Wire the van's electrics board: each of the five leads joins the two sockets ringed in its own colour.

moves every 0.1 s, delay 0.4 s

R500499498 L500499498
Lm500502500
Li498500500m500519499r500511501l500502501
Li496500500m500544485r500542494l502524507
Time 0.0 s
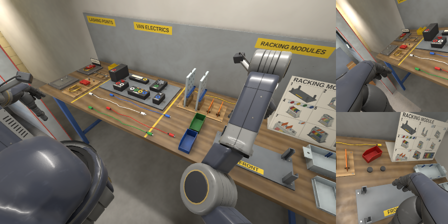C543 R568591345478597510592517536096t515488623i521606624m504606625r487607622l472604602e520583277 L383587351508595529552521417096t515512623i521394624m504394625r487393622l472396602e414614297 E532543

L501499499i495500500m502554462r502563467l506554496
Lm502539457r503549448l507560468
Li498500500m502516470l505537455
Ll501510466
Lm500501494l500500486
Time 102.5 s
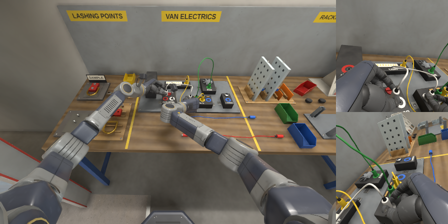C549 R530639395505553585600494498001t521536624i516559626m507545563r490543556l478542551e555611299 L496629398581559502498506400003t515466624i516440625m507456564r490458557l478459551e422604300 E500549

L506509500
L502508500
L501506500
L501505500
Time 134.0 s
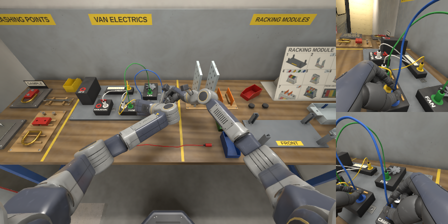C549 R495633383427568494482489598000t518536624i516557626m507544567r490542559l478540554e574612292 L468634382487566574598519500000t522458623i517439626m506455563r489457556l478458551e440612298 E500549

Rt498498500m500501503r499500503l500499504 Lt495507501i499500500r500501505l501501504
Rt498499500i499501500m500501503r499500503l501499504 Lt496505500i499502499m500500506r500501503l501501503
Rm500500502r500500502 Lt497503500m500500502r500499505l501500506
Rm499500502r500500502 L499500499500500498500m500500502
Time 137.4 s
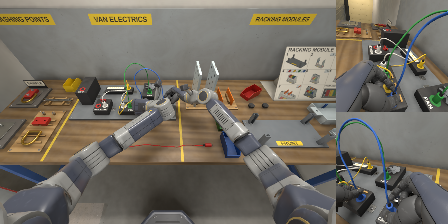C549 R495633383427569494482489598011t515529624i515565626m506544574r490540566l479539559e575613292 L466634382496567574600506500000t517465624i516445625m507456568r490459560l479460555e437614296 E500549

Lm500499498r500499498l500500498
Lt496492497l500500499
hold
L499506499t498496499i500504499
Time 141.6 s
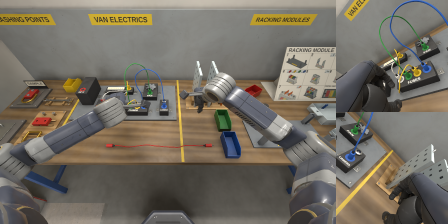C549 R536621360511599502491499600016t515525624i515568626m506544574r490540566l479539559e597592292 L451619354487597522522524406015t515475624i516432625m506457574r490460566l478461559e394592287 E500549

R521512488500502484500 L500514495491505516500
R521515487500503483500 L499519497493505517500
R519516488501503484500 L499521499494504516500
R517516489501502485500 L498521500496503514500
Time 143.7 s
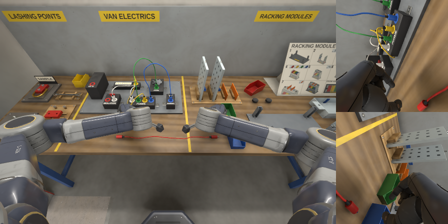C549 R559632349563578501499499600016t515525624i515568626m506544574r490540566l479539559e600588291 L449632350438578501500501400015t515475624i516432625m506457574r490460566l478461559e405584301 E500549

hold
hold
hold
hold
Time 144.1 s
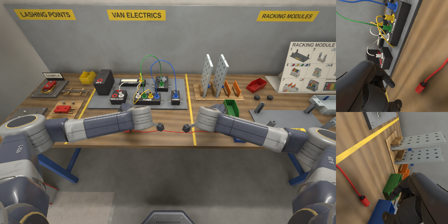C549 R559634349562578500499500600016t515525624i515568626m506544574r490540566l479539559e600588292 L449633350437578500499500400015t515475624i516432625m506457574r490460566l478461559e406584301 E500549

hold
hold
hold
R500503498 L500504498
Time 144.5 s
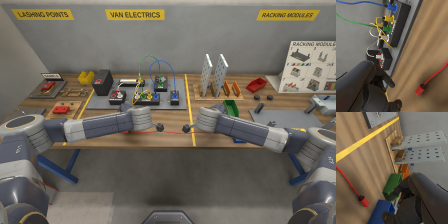C549 R559633349562578501499500600016t515525624i515568626m506544574r490540566l479539559e601588292 L449633350437578501500500400015t515475624i516432625m506457574r490460566l478461559e406584302 E500549

R500509498 L499509498
R500517499500501500500 L499517499
R500523499 L499524500500501500500
R500527500 L500529500
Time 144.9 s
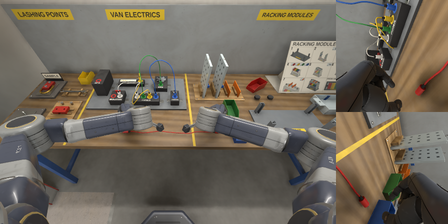C549 R559633349562578501499500600016t515525624i515568626m506544574r490540566l479539559e600589292 L449633350437578500500500400015t515475624i516432625m506457574r490460566l478461559e406585301 E500549

R500528499e495509499 L500528500e504510498
R500523499500501499500 L500523499
R500516499 L500517499
R500511499 L500511499
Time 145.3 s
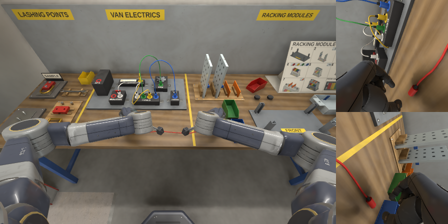C549 R559640349562578500500500600016t515525624i515568626m506544574r490540566l479539559e599592291 L449640350437578501499500400015t515475624i516432625m506457574r490460566l478461559e406588300 E500549

R500507499 L500507499
hold
Ri500501500
Li500499500
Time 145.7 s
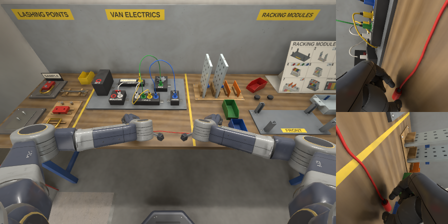C549 R559651348563578499501500600016t515525624i515568626m506544574r490540566l479539559e597596290 L449651350437578501499500400015t515475624i516432625m506457574r490460566l478461559e408592299 E500549

Ri500501500
Rt501504500i500496500 Lt502496500i500502500
Rt501505500 Lt502495500i501503500
Ri500495500
Rt501505500i501494500 Lt502495500i501504500
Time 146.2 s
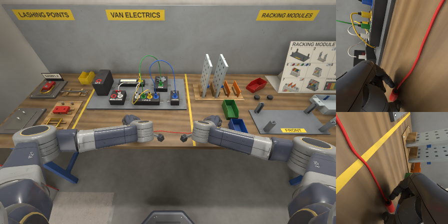C549 R559652349563578500501499600015t514525624i515568625m506544574r490540566l479539559e597596291 L449652351437578501499501400015t513474624i515432625m506457574r490460566l478461559e408593300 E500549

Ri501493500 Lt502495500
Rt501504500i501492499
Rt500504500i501491499 Lt502495500i501505500
Rt500504500i501491499 Lt502495500
R501503498499500501500t500502500i501493499 Lt502495500i501506500
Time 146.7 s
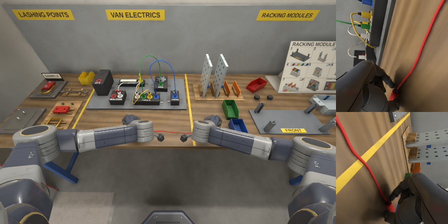C549 R559651349563578500501499600009t514531624i515565626m506544574r490540566l479539559e597596291 L449651351437578502498501400010t513470624i515433625m506457574r490460566l478461559e408592300 E500549

Rt501505498i502490497 L499504498499500500500t501495500i501507500
R501503497499500500500t502512496i503484494m500500497r500500497l501500498 Lt501494500i501507500
Rt502517494i503480492 Lt501499499i501507499
Rm500500497r500500497l501500497 Lt502493498i502510497r500500499
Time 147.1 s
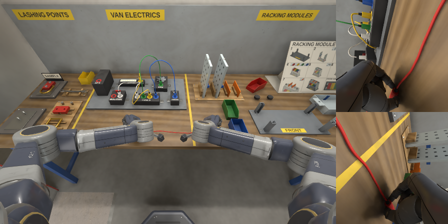C549 R559651350563578500501499600004t515534625i515562627m506544574r490540566l479539559e597596291 L449651351437578502498501400005t514466625i515434626m506457574r490460566l478461559e408592300 E500549

Rt502517494i503481493m500500497r500500497 Lt502487495i503516494m500500497r500500497l501500498
Rm500500497l501500497 L499503497t503482493i504521492
R499499498499501502500m500500497r500500497 L499500497498500498500t502483494m500500497r500500497l501499497
R499494498500501504500 L500495497499500496500m500500497r500500497
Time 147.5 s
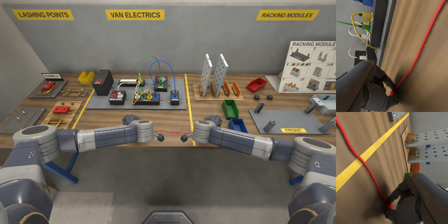C549 R559651349563578501500498600002t515535624i515560626m506544572r490540563l479539558e597596290 L449651351437577503498502400002t514464625i515436627m506457574r490460566l478461559e408592300 E500549

R498485498502502506500m500500497r500501497l500500498 L502486497500500493500i503520493m500500497r500500497l501500498
R497476499504503508500t501511497i502486496m500500497 L503476499501499491500t502486495i502517495m500500497r500500497l500500498e489491496
R496473499505505511500t501507498i502491497m500500497r500501498l500501498 L504471500501499488500t502491497i501511497m500500497l500500498e487490495
R496473500506505513500m500500497r500501499 L505470501501499486500t501492497i501510497m500500497r500499497l500500498e486493492
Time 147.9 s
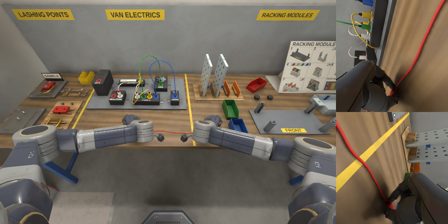C549 R559651349562578500501499600002t515535624i515560626m506544569r490540560l479539555e597596290 L449651351438578502498501400000t515462624i515437626m506457571r490460563l479461557e407592299 E500549

R496476501506505514500l500501499 L506471502501499485500m500500497l500499498e487496491
R495479501506506515500t501509497r499501499l500501500 L507472504501498484500i501509497e490498492
R495481501506506515500 L507473504502499484500m500499498r499499499l500499499e492500492
R495481501507506515500 L507473504502499484500e491501491
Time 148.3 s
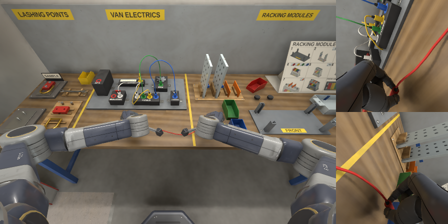C549 R557642349550587502507493600003t515534624i516560626m506544565r490541558l479540552e601595286 L451641351451587502499502400001t515463624i516438626m506456567r490460559l479460554e401589296 E500549

R494482501507506515500 L507474504502499484500e493501492
R494482501507506515500 L508474504502499484500e493502492
R495484502507506515500 L508476504502499484500
R494486502507506515500 L508480505502498484500
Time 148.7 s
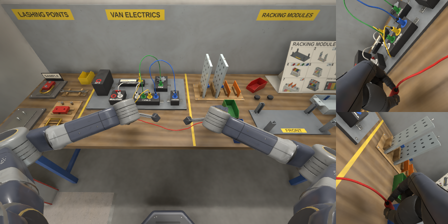C549 R555634350533594506516488598004t515534624i516560626m506544563r490542557l478541552e603597283 L454631352470595503502504400002t514464624i515438626m506456564r490459557l478459552e397589293 E500549

R493489502507506515500e498510491 L510485505502499483500
R492491502507506515500e498511491 L511488506501499483500
R492493502507506515500e496513490 L511492506501499484500
R492494502507506515500 L512495507502499484500
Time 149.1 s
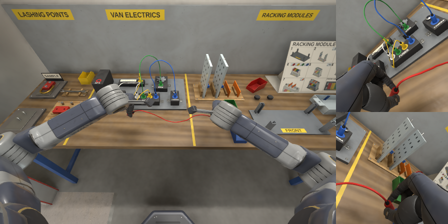C549 R552627351511598515529482594004t515534624i516560626m506544563r490542557l478541552e604601279 L459620355494600505504506400002t514464624i515438626m506455564r490458557l478459552e395590289 E500549

R491495502507506515500 L512495507503498484500
R491496503507506515500t502509498r500501500 L513495506502498484500
R491496503506506516500 L513495506502499483500e505514492
R491496502507506516500 L513496507502499483500
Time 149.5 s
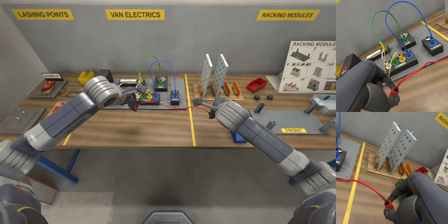C549 R548623353491596525542481589004t515534624i516560626m506544563r490542557l478541552e603606274 L464615357518598507508506400002t514464624i515438626m506455564r490458557l478459552e395594286 E500549

R490496502507506515500 L512496507502499484500
R490496502507506515500e489515489 L513496506502499484500
R490496502507505515500 L513496506502499484500
R491496502507505515500 L513497506502499484500
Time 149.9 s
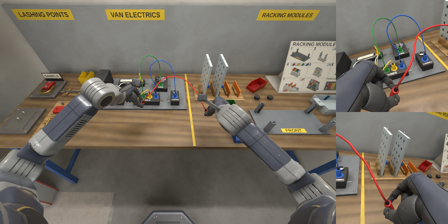C549 R542620355470588537555484582004t515534624i516560626m506544563r490543557l478541552e597615267 L472613361544589511512506401002t514464624i515438626m506455564r490458557l478459552e397603282 E500549

R492497502506505513500 L512497505502499485500
R493497501505505511500 L509497504502499488500
R495498501504504508500 L507498503501499491500e504505497
R496499500502502505500 L505499502501499494500e502502498
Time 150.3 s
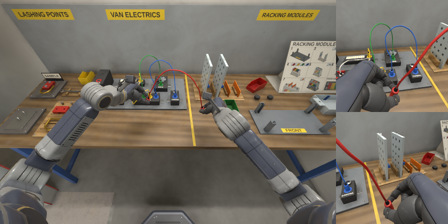C549 R537618357455575549565490576004t515534624i516560626m506544563r490543557l478541552e592622262 L478610365564576513515505401002t514464624i515438626m506455564r490458557l478459552e402610279 E500549

R498500500501501503500 Le502501499
hold
R501499499
hold
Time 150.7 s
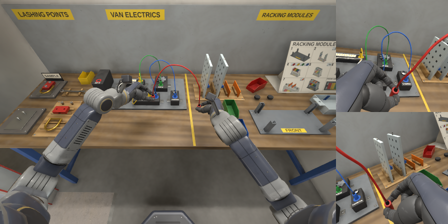C549 R535617358448564557570494571004t515534624i516560626m506544563r490543557l478541552e587625259 L482609367575564516517505401002t514464624i515438626m506455564r490458557l478459552e404613277 E500549

hold
hold
Rt502509497i500492498 B500502500
B502509500
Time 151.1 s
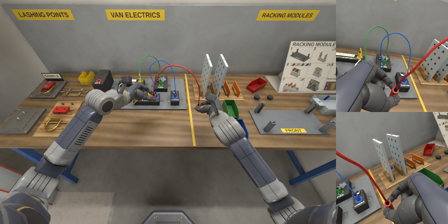C549 R534617359447562558571496570004t515534624i516560626m506544563r490543557l478541552e586626258 L483609367576563516517505402002t514464624i515438626m506455564r490458557l478459552e404614276 E500549

B504518500
B506528500
B507537500
R496499499500500499500 B509546500
B510552500
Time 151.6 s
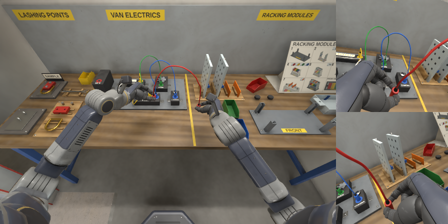C549 R534617359447562558571496570003t516535624i515561626m506544563r490543557l478541552e583626259 L482609367576563517517505402002t514464624i515438626m506455564r490458557l478459552e401614277 E500549

R499499499t500507498i502490497 B511557500
B512562500
B513565499
B513567499
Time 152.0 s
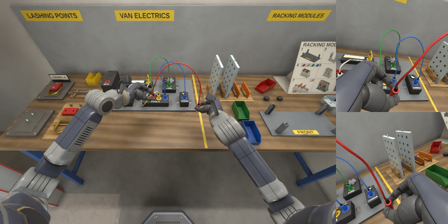C549 R534617359447563557571496570003t517535624i515561626m506544563r490543557l478541552e585626258 L482609367576563516517505402002t514464624i515438626m506455564r490458557l478459552e403614276 E500549

B513567500
B513566500
B513563500
B512560500
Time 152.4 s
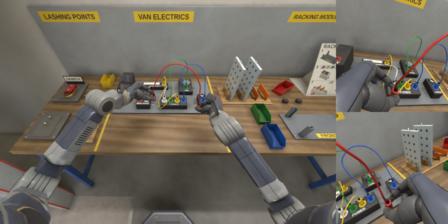C549 R534617359447563557571495570003t516534624i516560626m506544563r490543557l478541552e582626259 L483609367576563516517505402002t514464624i515438626m506455564r490458557l478459552e400614277 E500549

B511554500
B510548500
B508540500
B506532500
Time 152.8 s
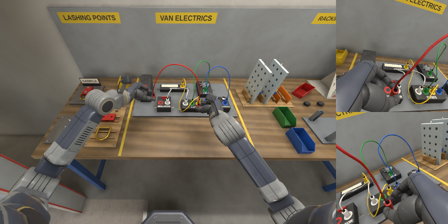C549 R534617359447563557571495570003t516534624i516560626m506544563r490543557l478541552e587626258 L483609367576563516517505402002t514464624i515438626m506455564r490458557l478459552e405614276 E500549

B504523500
B503514500
hold
hold
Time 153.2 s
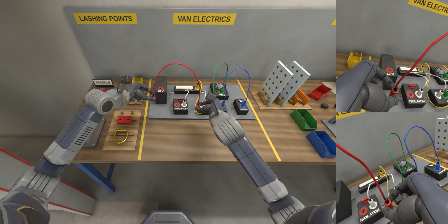C549 R535617358448563557571495570003t516534624i516560626m506544563r490543557l478541552e587626258 L483610367576562516517505402002t514464624i515438626m506455564r490458557l478459552e405614276 E500549

Rt499508498
hold
hold
hold
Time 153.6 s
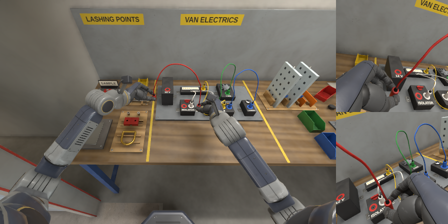C549 R535617358448563557571495570003t516534624i516560626m506544563r490543557l478541552e587626258 L483609367576562516517505402002t514464624i515438626m506455564r490458557l478459552e405614276 E500549

hold
hold
hold
hold
